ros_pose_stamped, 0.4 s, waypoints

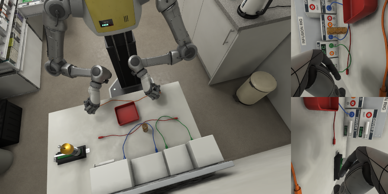R 437 -289 963, 15 -81 -57, 98 19 -2, 9, tips 17 33 122, 18 69 123, 7 47 80, -11 44 71. L 455 152 964, 30 74 -61, -93 36 -1, 9, tips 17 -32 123, 19 -69 123, 7 -47 80, -11 -44 71. Base. Camera 870 1 1811, -44 7 -90, 25 97 -5
right_pose: {position: {x: 0.4375, y: -0.2886, z: 0.9631}, orientation: {x: 0.560, y: 0.686, z: -0.301, w: 0.352}}
right_gripper: {position: 0.0092}
right_thumb: {thumb_x: 0.0167, thumb_y: 0.0325, thumb_z: 0.1222}
right_index: {index_x: 0.0182, index_y: 0.0687, index_z: 0.1232}
right_middle: {middle_x: 0.0069, middle_y: 0.0472, middle_z: 0.0796}
right_ring: {ring_x: -0.0106, ring_y: 0.0435, ring_z: 0.0711}
left_pose: {position: {x: 0.4551, y: 0.1521, z: 0.9638}, orientation: {x: -0.508, y: 0.739, z: 0.244, w: 0.370}}
left_gripper: {position: 0.0092}
left_thumb: {thumb_x: 0.0166, thumb_y: -0.0323, thumb_z: 0.1226}
left_index: {index_x: 0.0185, index_y: -0.0687, index_z: 0.1232}
left_middle: {middle_x: 0.0068, middle_y: -0.0468, middle_z: 0.0803}
left_ring: {ring_x: -0.0109, ring_y: -0.0436, ring_z: 0.0714}
base: {forward: 0.0000, left: 0.0000, turn_left: 0.000}

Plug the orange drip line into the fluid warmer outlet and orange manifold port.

right_pose: {position: {x: 0.3939, y: -0.3025, z: 0.9205}, orientation: {x: 0.646, y: 0.613, z: -0.309, w: 0.332}}
right_gripper: {position: 0.0086}
right_thumb: {thumb_x: 0.0167, thumb_y: 0.0333, thumb_z: 0.1222}
right_index: {index_x: 0.0181, index_y: 0.0678, index_z: 0.1231}
right_middle: {middle_x: 0.0069, middle_y: 0.0472, middle_z: 0.0791}
right_ring: {ring_x: -0.0106, ring_y: 0.0435, ring_z: 0.0704}
left_pose: {position: {x: 0.4121, y: 0.1618, z: 0.9204}, orientation: {x: -0.584, y: 0.673, z: 0.275, w: 0.360}}
left_gripper: {position: 0.0087}
left_thumb: {thumb_x: 0.0169, thumb_y: -0.0322, thumb_z: 0.1226}
left_index: {index_x: 0.0185, index_y: -0.0685, index_z: 0.1232}
left_middle: {middle_x: 0.0065, middle_y: -0.0469, middle_z: 0.0806}
left_ring: {ring_x: -0.0109, ring_y: -0.0435, ring_z: 0.0709}
base: {forward: 0.0002, left: 0.0000, turn_left: 0.000}
